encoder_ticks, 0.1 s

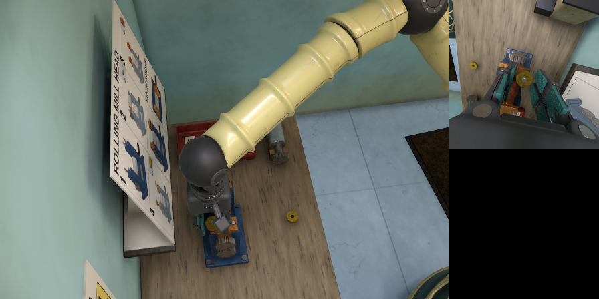R joints 153 40 17 88 -44 -75 125, 755 -471 202, 0 1 -100, 92 -39 0, 37. Torso joints 416. Camera 898 -49 1143, -22 -51 -84, -89 45 -4
3784,2502,2245,3050,1544,1190,3470,37,416

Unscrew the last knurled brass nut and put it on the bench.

3796,2472,2202,3050,1585,1213,3656,16,415
